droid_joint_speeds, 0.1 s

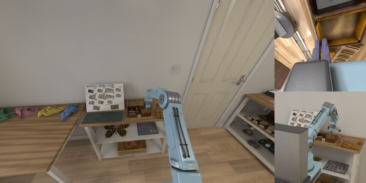R joints 8 56 15 68 -24 68 -106, 705 17 897, -1 14 -99, 100 0 -1, 5. Torso joints 524. Base. Camera 29 176 1534, 85 -8 -52, -10 -100 0

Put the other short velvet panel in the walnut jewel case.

[0.00, 0.06, 0.00, -0.02, 0.00, -0.04, 0.01, 1.00, 0.000, 0.000, 0.000, 0.00]
